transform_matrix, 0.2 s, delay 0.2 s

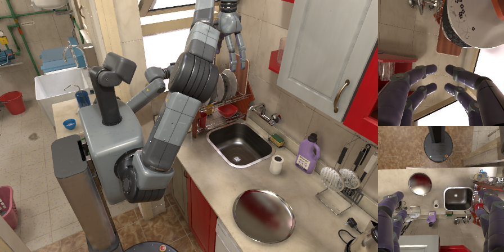R 533 43 783, 0 0 -100, 0 100 0, 151, tips 22 -87 176, 22 87 176, -22 87 176, -22 -87 176. L 621 470 550, 99 10 -11, -12 98 -15, 16, tips 22 18 176, 22 -17 176, -22 -17 176, -22 17 176. Camera -29 -740 1184, 36 71 -61, 89 -46 -2
right matrix: -1.000 0.001 0.001 0.533 0.001 1.000 -0.001 0.043 -0.001 -0.001 -1.000 0.783; gripper: 0.151; thumb: 0.022 -0.087 0.176; index: 0.022 0.087 0.176; middle: -0.022 0.087 0.176; ring: -0.022 -0.087 0.176
left matrix: -0.088 -0.120 0.989 0.621 -0.165 0.981 0.105 0.470 -0.982 -0.154 -0.107 0.550; gripper: 0.016; thumb: 0.022 0.018 0.176; index: 0.022 -0.017 0.176; middle: -0.022 -0.017 0.176; ring: -0.022 0.017 0.176

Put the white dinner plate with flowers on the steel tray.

right matrix: -1.000 0.001 0.000 0.533 0.001 1.000 0.001 0.042 0.000 0.001 -1.000 0.783
left matrix: 0.020 -0.368 0.930 0.631 -0.155 0.918 0.366 0.450 -0.988 -0.151 -0.038 0.509; thumb: 0.022 0.018 0.177; index: 0.022 -0.018 0.176; middle: -0.022 -0.018 0.176; ring: -0.022 0.018 0.176
